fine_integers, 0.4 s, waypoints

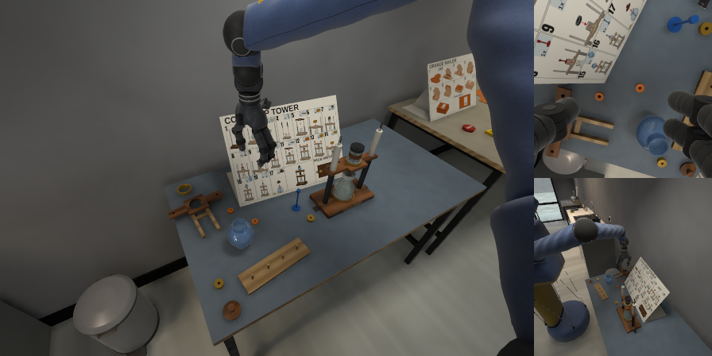R 782 -86 279, -2 0 -100, -81 -58 2, 83, tips 0 -53 176, 15 52 178, -15 52 178. Base. Head -10 43. Camera 139 -19 773, 72 -13 -69, -18 -98 0
78200,-8607,27935,27827,-14346,-229,8261,0,-5330,17641,1517,5185,17764,-1517,5177,17799,0,0,0,-1779,7522

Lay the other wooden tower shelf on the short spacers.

80065,3825,21638,27323,-15444,-101,8280,0,-5341,17604,1517,5205,17747,-1517,5225,17783,0,2,4,-1779,7522
